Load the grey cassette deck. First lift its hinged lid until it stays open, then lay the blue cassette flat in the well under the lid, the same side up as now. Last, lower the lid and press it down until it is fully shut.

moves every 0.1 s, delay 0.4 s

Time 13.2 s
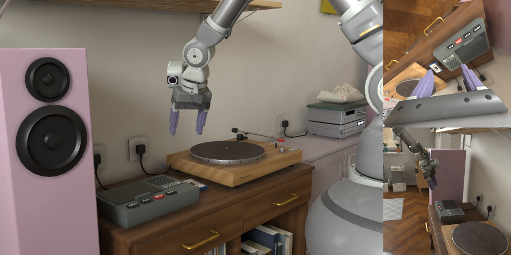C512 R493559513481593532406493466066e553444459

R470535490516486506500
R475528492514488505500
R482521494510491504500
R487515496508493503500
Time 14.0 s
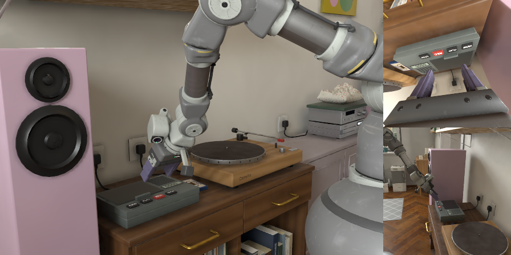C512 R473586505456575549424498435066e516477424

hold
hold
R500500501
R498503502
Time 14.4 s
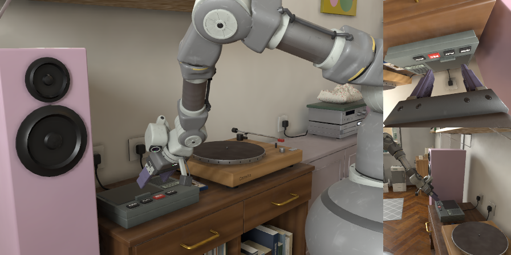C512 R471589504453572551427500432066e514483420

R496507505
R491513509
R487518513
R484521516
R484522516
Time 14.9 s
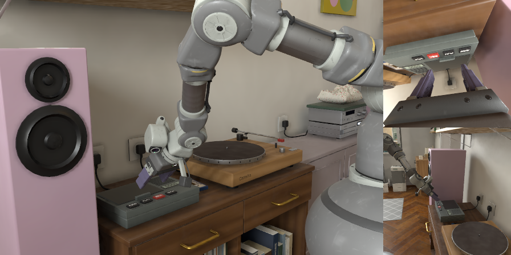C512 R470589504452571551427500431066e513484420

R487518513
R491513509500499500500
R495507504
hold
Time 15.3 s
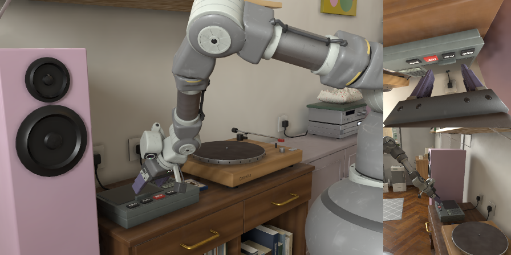C512 R466595508452571551427500432066e511490424

hold
R501499500500500500476
hold
hold
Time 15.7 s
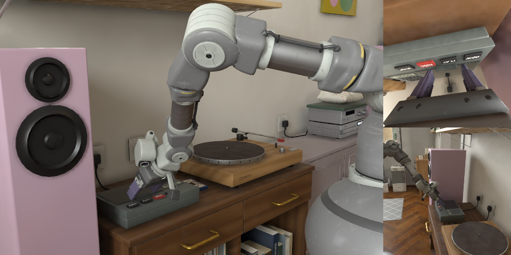C512 R462600512452571551428500431066e509495428

R500500500
hold
hold
hold
hold
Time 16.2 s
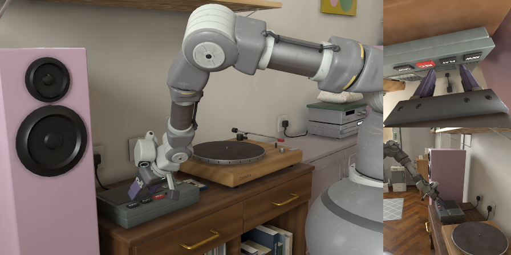C512 R463600512452572551428500431050e509495428

R499495500500500500490
R499489501499500500500
R497477502
R495467505499500500500e510470509
R490459509499500500500
R486456514499500499500
R481456519499500499500
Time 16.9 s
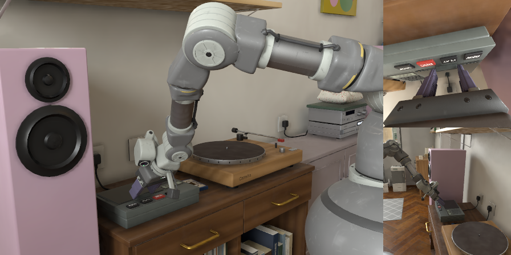C512 R462599512452572550428500431050e510494429

R477460523
R473465527499500500500
R470470530498500500500
R467476534498500500500
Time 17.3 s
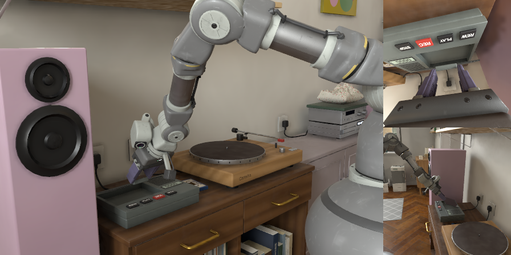C512 R460587514454574549427500431050e514481435

R465482536498499500500
R465489535
R468495532498500501500
R476499524
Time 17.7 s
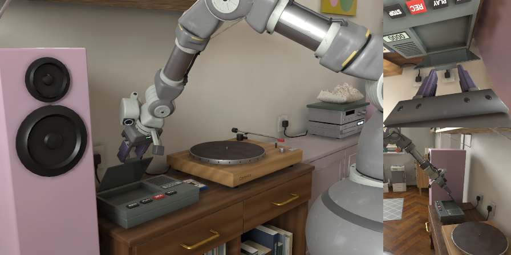C512 R452574523456575549427502431050e522472451

R483501517499500501523
hold
hold
R498500500
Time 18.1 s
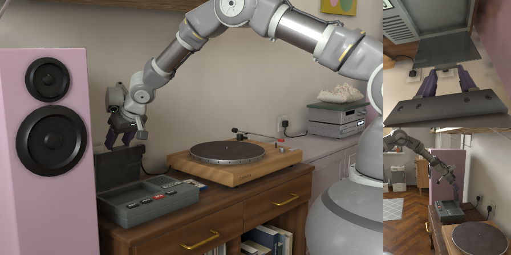C512 R441569535457577547428501431050e527478471

hold
hold
hold
hold
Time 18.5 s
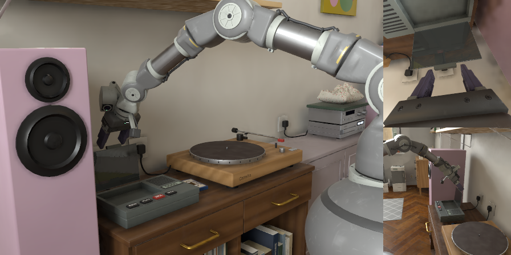C512 R436570539457578546428501431073e527484476

R503495498
R507491496
R517488494500501500500
R528491496
R542503503499502500500
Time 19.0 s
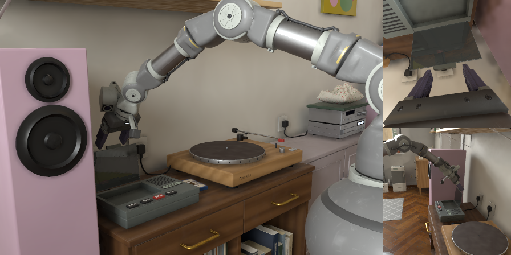C512 R436570539456577546428500431073e527484476

R552516512499503499500
R558526518499504499500
R560528520499504499500
R560528520499503499500
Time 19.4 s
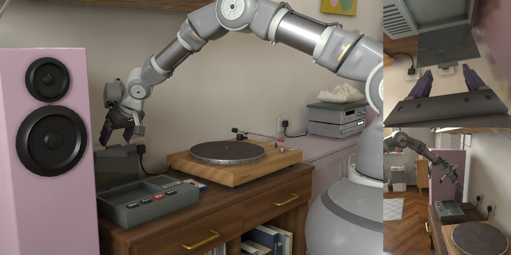C512 R441567537456577546427500431073e529477474

R560528520499503499500
R560529519499504498500
R560528519499504499500e499508506
R559527519499504499500
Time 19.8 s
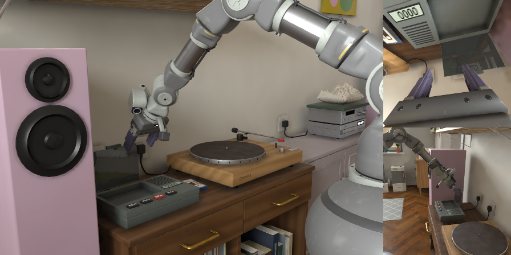C512 R460574542458578547425500434073e532472473

R557527518499503499500
R550523516499503499500
R541519513
R529513510500502499500
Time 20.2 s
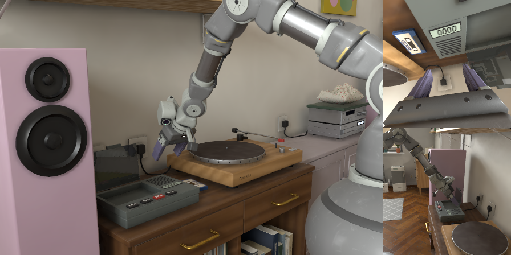C512 R481584550461579548422500437073e533473475

R520509506
R512505504500501499500
R508504502
hold
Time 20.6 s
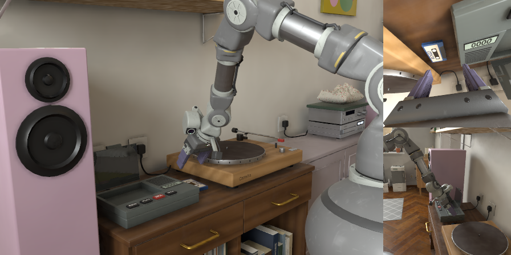C512 R499592556463579548420499440073e534477480

hold
hold
R499503502
R497507505
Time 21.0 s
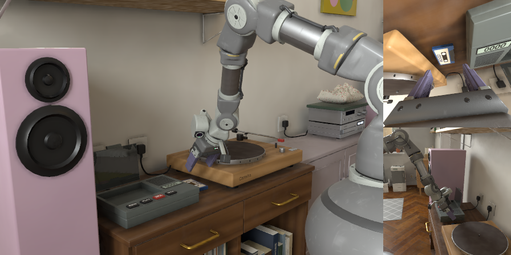C512 R504595558464580549419500441073e534478482

R494515509
R491520513e495524510
R489526516
R489528518
R489528518500501500500
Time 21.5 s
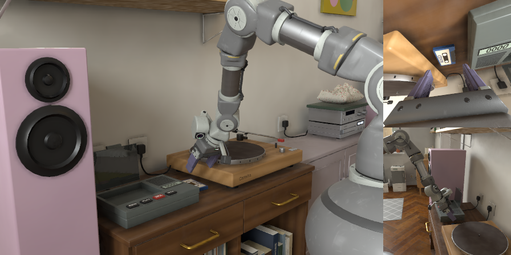C512 R504596558464580549419500441073e534480483

R490526516
R491520513
R494514509
hold
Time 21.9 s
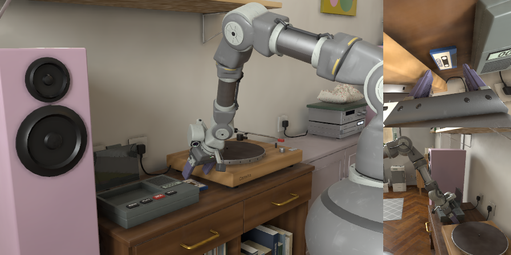C512 R501605564465580548419500441073e533489487

hold
hold
R500499500500500501482
hold
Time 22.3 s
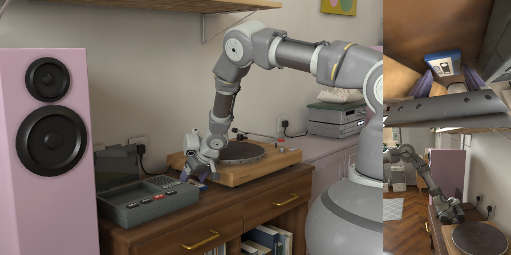C512 R497612568465580549419500442073e534498492

R500500500500500500500
hold
hold
hold
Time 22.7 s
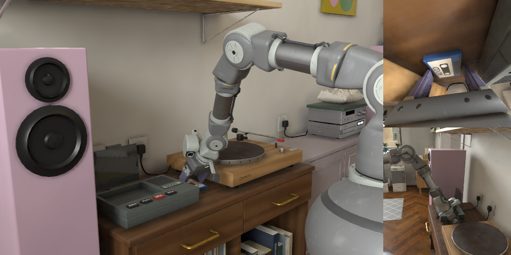C512 R497613569465580549419500441073e534498492

R500495500
R500489500500500500490
R500476500
R500466499500499500500
R496457496500496500500
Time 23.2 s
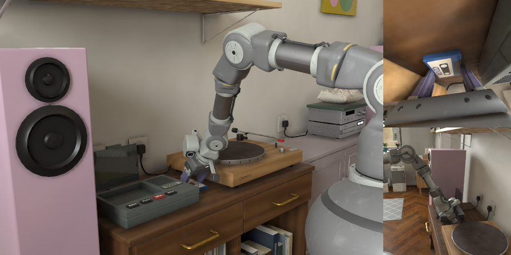C512 R497613569465580549419500441063e534499492

R492457491500491500500e522461501
R486467484500485500500e522469504
R482481479499481500500e521481508
R479492476499478500500e521490512
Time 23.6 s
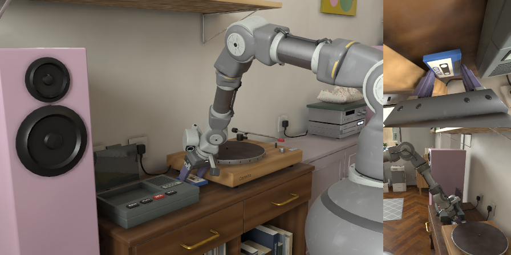C512 R497607569465580549419500441063e536493492

R478497475499477500500
R479499474500476500500
R479499474500476501500
R479499474499476501500
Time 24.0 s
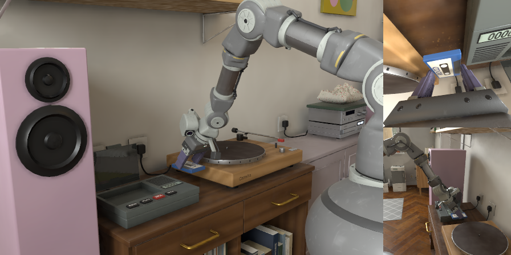C512 R493594564458580544428501430063e542481492

R479499474499477500500
R479500475499477500500
R479500475500477500500
R479500476499477500500
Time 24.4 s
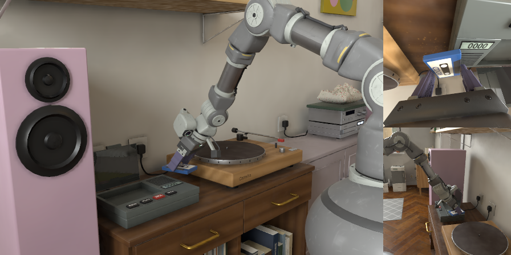C512 R486594556448580531451501413063e548480496

R479499476500477500500
R478498476500477500500
R479498477500477500500
R478499477499477500500
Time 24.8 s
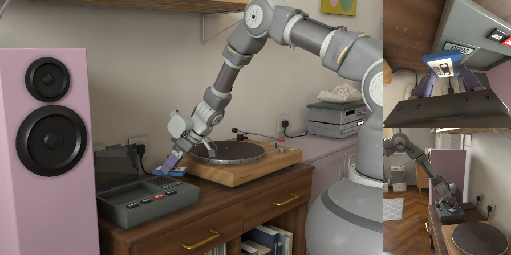C512 R478594547442580515476500403063e547482496

R478499478499477500500
R477499478500477500500
R478499479500477500500
R478499479500477500500
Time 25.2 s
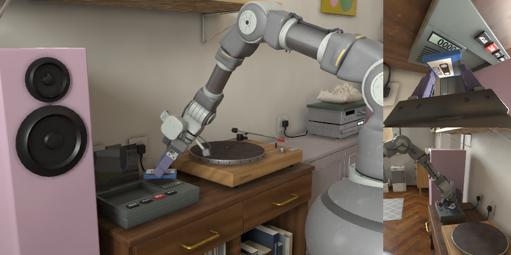C512 R471593539440580498504501400063e542485494

R478498480500477501500
R477498480500477501500
R478500481500478500500
R480506483500480500500
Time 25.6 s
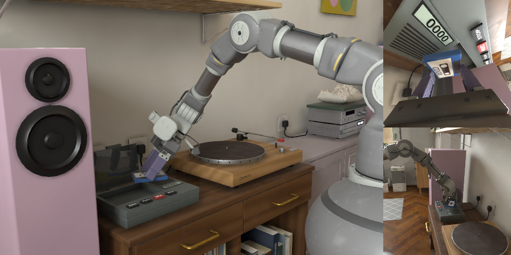C512 R463593531443580481532500405063e537491492

R484513486500483500500
R490516491
R495515495
R499509498500499501500
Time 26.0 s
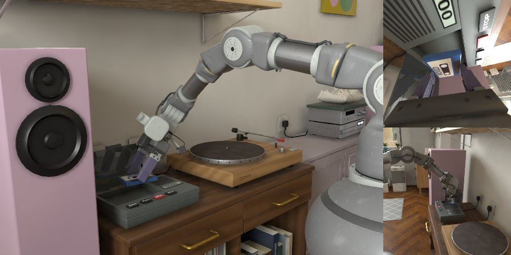C512 R455593524451580466557500418063e532500491

hold
hold
hold
hold
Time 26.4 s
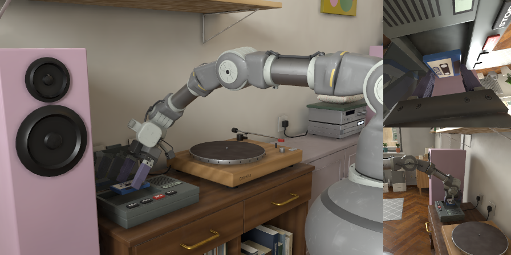C512 R451597520457580459569500427063e530512490

hold
R500503500
R500507500
R500513500
R500516500
R501516500
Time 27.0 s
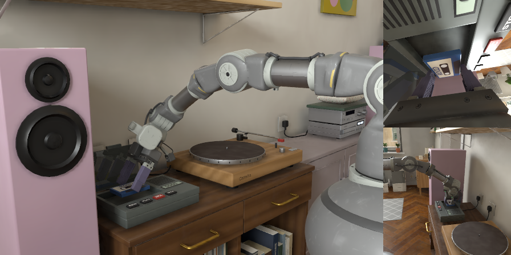C512 R451599520456580459569500428063e530513490

R500513500500500500510
hold
hold
hold
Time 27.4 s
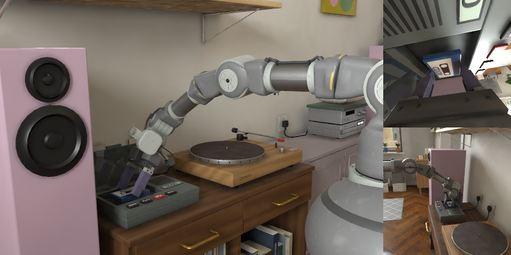C512 R451603520456580458569500428063e530517491

hold
hold
hold
hold
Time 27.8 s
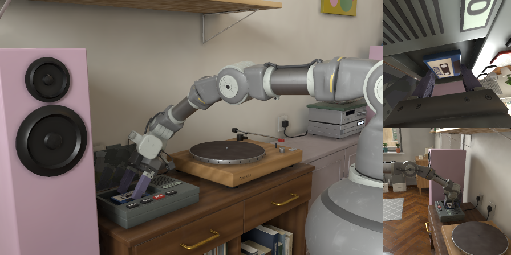C512 R451606520457580458569500428066e530521491

R500495500
R500488500500501500500
R500477500500503500500
R499468501500507500500
R499466502500513500500
R498469502500519501500e504447494
